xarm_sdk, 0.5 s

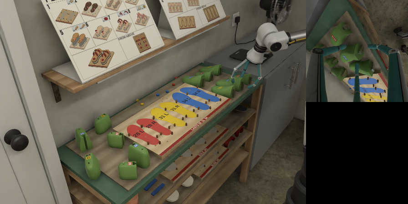R 498 -432 61, 34 -2 -94, -42 89 -17, 82, tips 0 -47 200, 41 24 199, -41 24 199. Base. Camera -86 848 785, 59 -61 -53, -74 -67 -5
arm.set_servo_cartesian([498.4, -432.0, 60.7, -169.7, 17.1, -151.5])
arm.set_gripper_position(397)
arm.move_thumb(0.0, -47.3, 199.6)
arm.move_index(40.9, 23.7, 199.5)
arm.move_middle(-40.9, 23.6, 199.5)
base.move(0.0, 0.0, 0.0)

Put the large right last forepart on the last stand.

arm.set_servo_cartesian([508.7, -432.5, 33.5, -169.7, 17.1, -151.2])
arm.move_thumb(0.0, -47.7, 200.2)
arm.move_index(40.8, 23.9, 199.2)
arm.move_middle(-40.8, 23.9, 199.2)
base.move(0.0, 0.1, 0.0)
